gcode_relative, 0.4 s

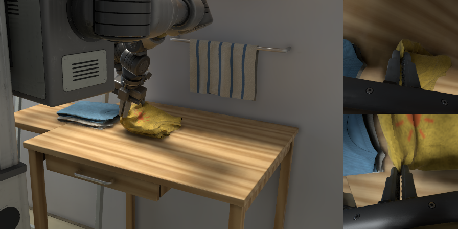R 495 150 72, 10 35 -93, 27 -91 -31, 5. L 647 206 71, 36 -20 -91, 27 -91 31, 6. Base. Camera -528 -834 524, 76 57 -31, 61 -79 3

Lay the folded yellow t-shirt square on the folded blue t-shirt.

T1 G91 G1 X-2.3 Y6.8 Z1.2 A0.3 B0.2 C0.0 S5.6
T2 G91 G1 X-2.2 Y7.7 Z1.7 A0.3 B0.0 C0.0 S5.8
